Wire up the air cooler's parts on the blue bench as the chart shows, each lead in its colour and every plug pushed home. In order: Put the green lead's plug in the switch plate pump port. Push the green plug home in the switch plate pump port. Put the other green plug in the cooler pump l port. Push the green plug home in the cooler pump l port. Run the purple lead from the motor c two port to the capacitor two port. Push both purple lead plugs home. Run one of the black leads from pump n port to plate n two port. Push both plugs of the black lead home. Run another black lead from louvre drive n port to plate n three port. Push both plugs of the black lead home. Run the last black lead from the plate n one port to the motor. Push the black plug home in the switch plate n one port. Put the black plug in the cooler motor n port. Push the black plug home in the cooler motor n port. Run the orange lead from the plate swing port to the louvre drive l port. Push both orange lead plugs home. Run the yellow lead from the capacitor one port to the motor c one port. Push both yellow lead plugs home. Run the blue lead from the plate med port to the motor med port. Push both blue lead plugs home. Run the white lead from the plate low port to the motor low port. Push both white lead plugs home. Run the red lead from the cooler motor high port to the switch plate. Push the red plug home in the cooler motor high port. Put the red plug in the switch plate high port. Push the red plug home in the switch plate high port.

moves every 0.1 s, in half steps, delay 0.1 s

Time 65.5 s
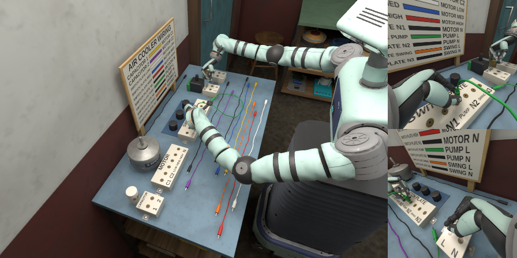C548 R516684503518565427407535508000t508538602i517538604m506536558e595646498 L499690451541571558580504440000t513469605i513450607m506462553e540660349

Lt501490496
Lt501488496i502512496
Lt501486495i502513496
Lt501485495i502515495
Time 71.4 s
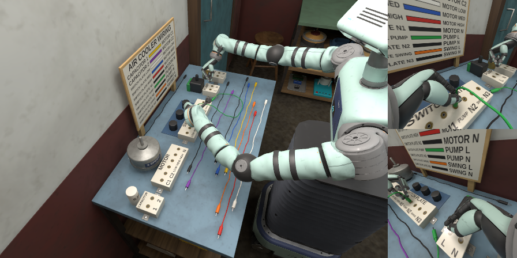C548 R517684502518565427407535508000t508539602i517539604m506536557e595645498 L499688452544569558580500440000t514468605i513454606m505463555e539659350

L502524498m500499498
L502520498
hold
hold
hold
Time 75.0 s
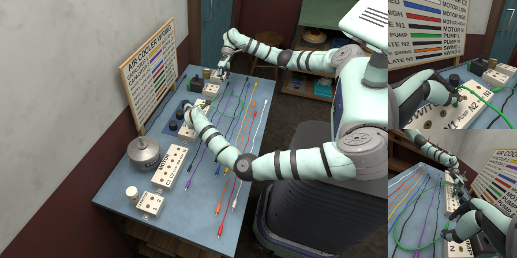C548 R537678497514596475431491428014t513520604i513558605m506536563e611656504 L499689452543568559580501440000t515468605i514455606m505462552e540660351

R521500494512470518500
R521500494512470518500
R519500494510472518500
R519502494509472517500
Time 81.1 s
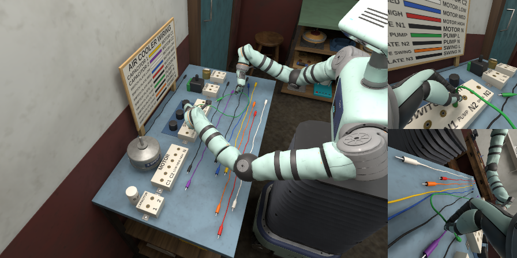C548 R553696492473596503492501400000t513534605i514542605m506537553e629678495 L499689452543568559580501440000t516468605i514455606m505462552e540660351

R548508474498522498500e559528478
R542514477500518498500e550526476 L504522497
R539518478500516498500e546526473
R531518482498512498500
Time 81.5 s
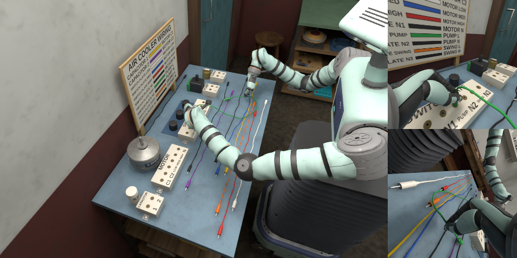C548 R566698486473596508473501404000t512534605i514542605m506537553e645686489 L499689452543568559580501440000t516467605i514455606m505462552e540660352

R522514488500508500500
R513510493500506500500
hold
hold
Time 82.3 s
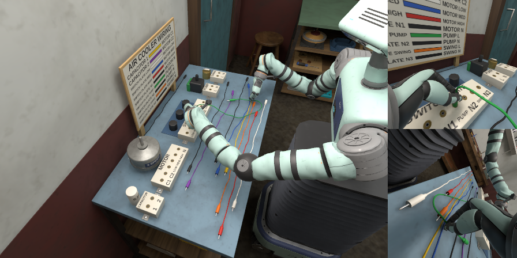C548 R570701484474596509467500405000t512534605i514542605m506537553e649689486 L499689452543568559580501440000t516467605i514455606m505462552e540660352

Rt501510496i502490496m500500501 L503514495t498489496i501510496m500500502
Rt501500498i500501499m500499505 L504506497t498499498i500500498m500500505e497494496
R500494498t500490499i499512500 L503498495t497508499i498490500m500503507
R502486498t500488500i498515501m500499507 L503490493t497510499i498485500m500501507
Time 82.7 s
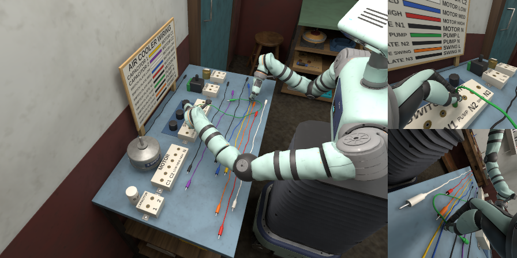C548 R570701484474596509467500405000t513533605i515542605m506537554e649689486 L499689452544569558580500440000t515468605i514455606m505462554e539659351

R502472498t500488500i498516500m500500505 L502478489498500500500t498510499i499488499m500501504
R500450498500496500500t500494500i499508500m500500502 L496460480t499506500
R495432497500494500500t500498500i500502500m499500502e480466543 L493448473t500502500i500499499m500500502
R489416498500494502500e469456551 L489440463i500501500
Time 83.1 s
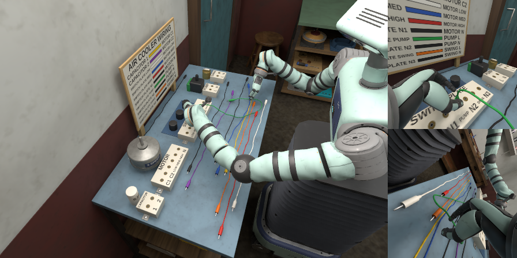C548 R570695484474596509468500405012t513522604i513557605m506536561e649685491 L498685450543570557580500440012t513478604i513442605m505464561e537657348

R484406499500490502500e462444558 L485436456
R478414500501486504500e455444550 L488442458m500499501
R469430500499484504500e450452534 L489454465
R453466501499478506500e439474512 L494474479
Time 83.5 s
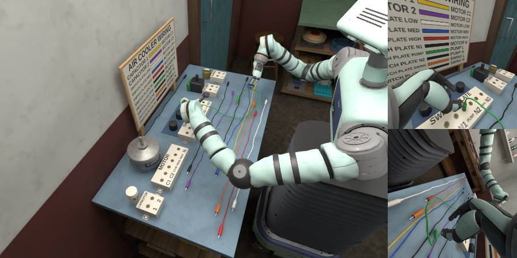C548 R565675484471595507477500403012t513522604i513557605m505536562e638671505 L495671441543570557580500440013t513478604i513443605m505464562e533651339

R441500501502472508500e431494491 L498488492
R441526499502472508500
R449544500502476508500 L502498498
R465554499501482506500
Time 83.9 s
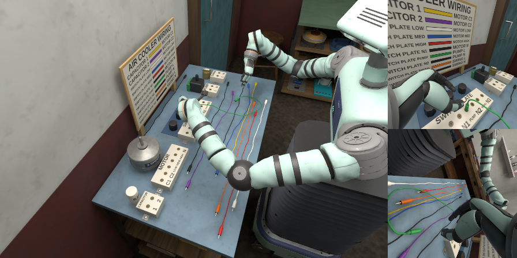C548 R554675484466594501495500400012t513522604i513557605m505536562e628671503 L494669439543569557580500440013t513478604i513443605m505463563e533650338

R479558498501488506500
R489546498501494504500
R496530499e489520476
R498514498
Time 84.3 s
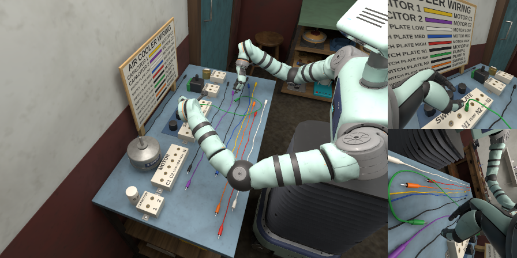C548 R548686484463593497505499400012t513522604i513557605m505536562e624676496 L494669439543569557580500440013t513478604i513443605m505463563e533650338

hold
hold
hold
hold
hold
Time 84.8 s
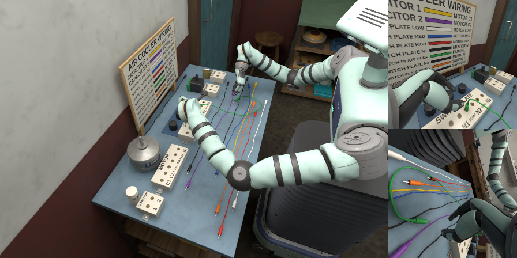C548 R547689484463593498505500400012t513522604i513557605m505536562e623677494 L494669439543569557580500440013t513478604i513443605m505463563e533650338

R504496499
hold
L504498499
hold
L502498498
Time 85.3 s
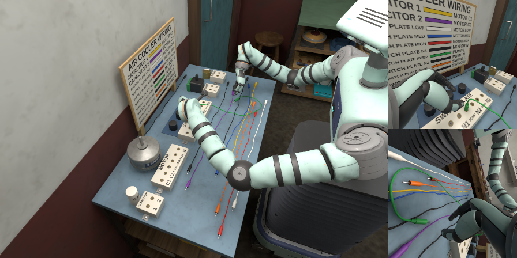C548 R547688484463593498505500400012t513522604i513557605m505536562e624677495 L494669439543569557580500440013t513478604i513443605m505463563e533650338

R502498500500498502500
R504500501501494504500
R509502502499488506500
R513506506496482509500
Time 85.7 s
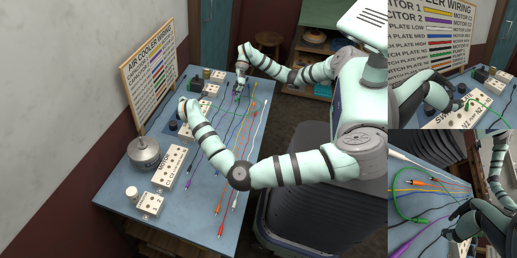C548 R548689485460592496510500400012t513522604i513557605m505536562e624677495 L494669439544569557580500440013t513478604i513443605m505463563e533650338

R516510509494476513500
R518512511493472516500
R518510511493470516500
R518510511493470516500
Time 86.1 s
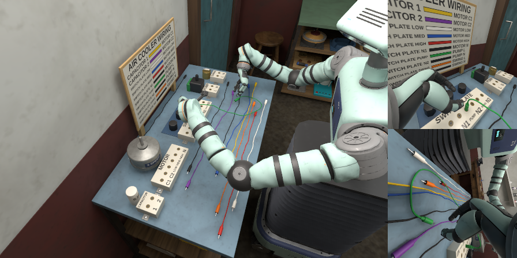C548 R551692487453586482530497405012t513522604i513557605m505536562e627678495 L494669439543569557580500440013t513478604i513443605m505463563e533650338

R516514511495472515500
R514516508495472515500e502492510
R509518504495472515500e499486515
R505520503493472516500e494484511
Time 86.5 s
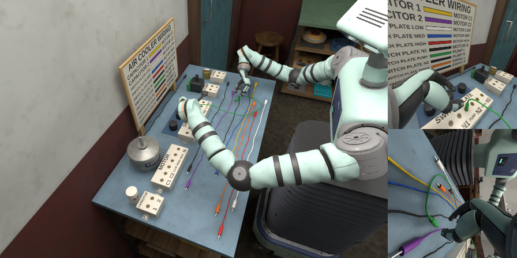C548 R554695488449580469548497413012t513522604i513557605m505536562e628677497 L494669439543569557580500440013t513478604i513443605m505463563e533650338

R502522502493472516500e488484511
R502522502497474515500e487486509
R502520500498480511500e487488507
R502518500497488507500e491492504
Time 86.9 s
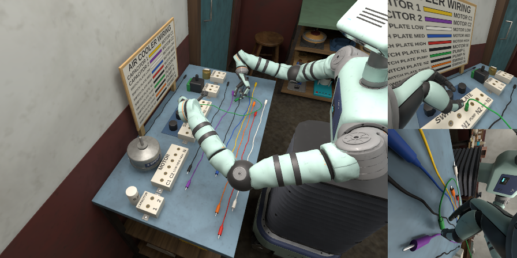C548 R554700489448572454565499424012t513522604i513557605m505536562e627674499 L494669439543569557580500440013t513478604i513443605m505463563e533650338

R502516500e492498500
R502510498
R502506498
hold
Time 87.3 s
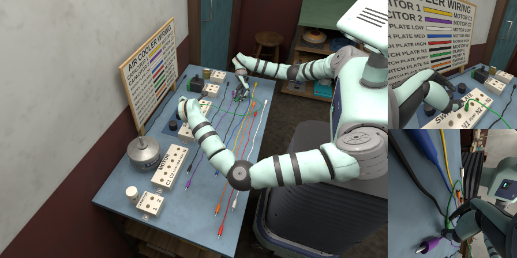C548 R554704489448571451568500427012t513522604i513557605m505536562e626673500 L494669439543569557580500440013t513478604i513443605m505463563e533650338

hold
hold
hold
hold
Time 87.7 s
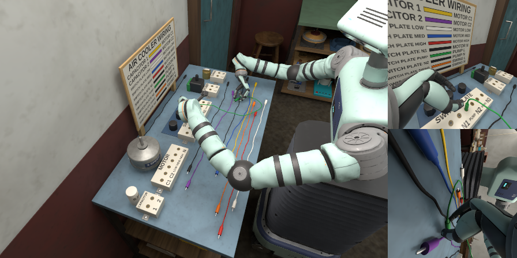C548 R554704489448571451568499427012t512522604i512556605m505536562e626673500 L494669439543569557580500440013t513478604i513443605m505463563e533650338

R500502498t500505500i500495500
hold
hold
Rt500504500i501493500
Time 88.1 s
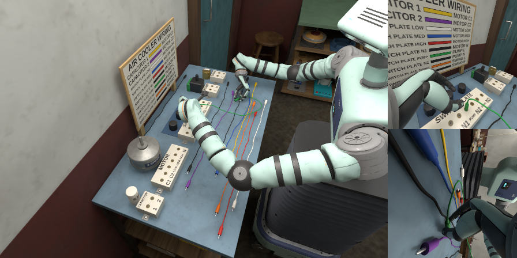C548 R554704489448571451568499427008t512525604i512556606m505536562e626673500 L495669439543569557580500440013t513478604i513443605m505463563e533650338

Rt500504500
Rt500504500i500498499
Rt500504500
Rt500504500
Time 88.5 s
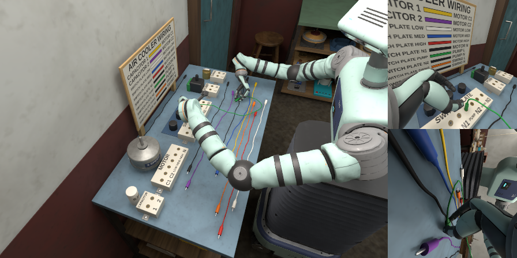C548 R554704489448571451568499427004t512529604i512555606m505536562e626673500 L495669439543569557580500440013t513478604i513443605m505463563e533650338

hold
Rt501503499i501493499
Rt502507497i502489497m500500498
Rt502511495i503484495m501500497
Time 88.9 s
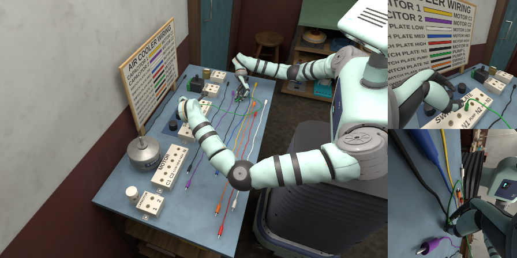C548 R554704489448571451568499427001t512532604i512555606m505536562e626673500 L494669439543569557580500440013t513478604i513443605m505463563e533650338

hold
Rm500500497
Rm500500497
R500504500t501508497
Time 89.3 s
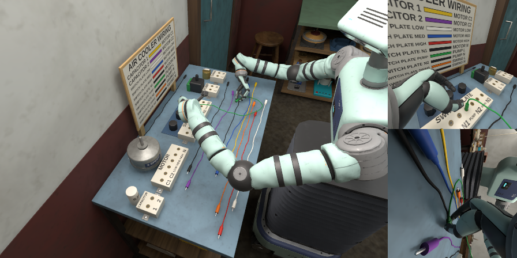C548 R554704488448571451568499427000t513534603i513554605m505536558e626673500 L494669439543569557580500440013t513478604i513443605m505463563e533650338

Rm500500497
hold
hold
Rm500500498
hold
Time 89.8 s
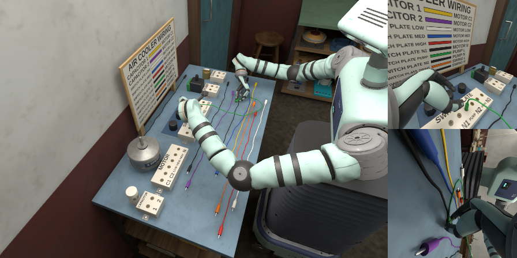C548 R554704488448570451568499427000t513534603i513554605m505536555e626673499 L494669439543569557580500440013t513478604i513443605m505463563e533650338

hold
R500502500
R500500500m500501499
R500492500
R500478500
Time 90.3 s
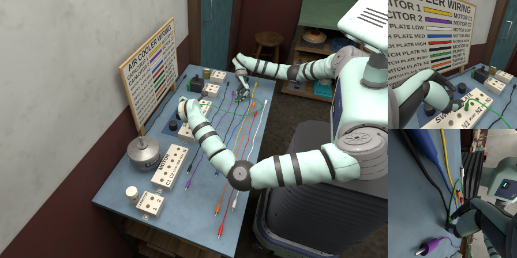C548 R554704488449571451568499427000t513534603i513554605m506537553e626673500 L494669439543569557580500440013t513478604i513443605m505463563e533650338

R500468500
R502470498
R504478497
hold
